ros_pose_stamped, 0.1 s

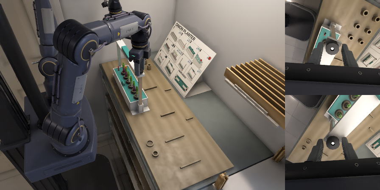R 421 -38 288, 0 0 -100, 72 69 0, 41. L 425 315 288, -1 0 -100, 95 31 -1, 41. Base. Camera 144 -745 854, 28 67 -69, 93 -38 0
right_pose: {position: {x: 0.4209, y: -0.0376, z: 0.2882}, orientation: {x: 0.391, y: 0.920, z: -0.001, w: 0.000}}
right_gripper: {position: 0.0409}
left_pose: {position: {x: 0.4253, y: 0.3145, z: 0.2878}, orientation: {x: -0.586, y: -0.811, z: 0.002, w: 0.003}}
left_gripper: {position: 0.0410}
base: {forward: 0.0000, left: 0.0000, turn_left: 0.000}

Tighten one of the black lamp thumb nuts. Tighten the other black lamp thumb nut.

right_pose: {position: {x: 0.4208, y: -0.0374, z: 0.2884}, orientation: {x: 0.165, y: 0.986, z: -0.001, w: 0.000}}
left_pose: {position: {x: 0.4251, y: 0.3147, z: 0.2880}, orientation: {x: -0.380, y: -0.925, z: 0.003, w: 0.002}}
base: {forward: 0.0002, left: 0.0002, turn_left: 0.000}
